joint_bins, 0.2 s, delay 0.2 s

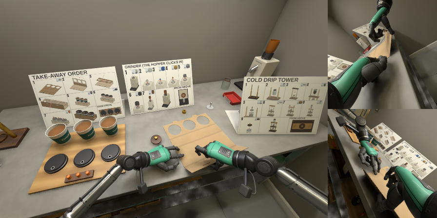R joints -7 57 -19 118 77 -30 -38, 390 -157 42, 21 27 -94, 57 75 34, 29, tips 16 16 107, 16 77 108, 6 43 75, -10 40 66, -21 39 60. L joints 5 23 -33 100 61 -39 -51, 403 -11 -24, 20 -34 -92, -41 82 -39, 0, tips 50 -86 78, 21 -121 117, 5 -41 64, -14 -117 117, -18 -39 54. Torso joints 289. Base. Head 2 37. Camera 118 2 571, 74 2 -67, 3 -100 0

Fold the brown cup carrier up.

133 131 131 136 120 117 144 69 128 128 128 128 128 128 128 128 128 128 128 128 128 128 128 128 128 128 128 128 128 128 0 128 128 128 128 128 128 128 128 128 128 128 128 128 128 128 128 128 128 128 128 128
